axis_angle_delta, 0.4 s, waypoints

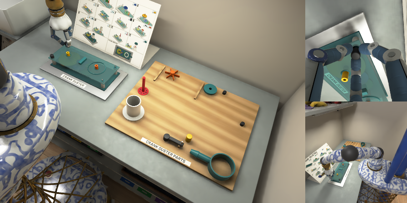R 494 197 73, 0 -1 -100, 59 -80 1, 15, tips 0 -15 147, 12 7 146, -15 8 147. Base. Camera -101 -532 785, 56 24 -79, 48 -87 7

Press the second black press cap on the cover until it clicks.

position: -0.1 -0.2 1.5; gripper: 2.0; thumb: 0.0 -0.2 0.0; index: 0.3 0.2 0.0; middle: -0.2 0.1 0.0
base: 0.0 0.0 0.0
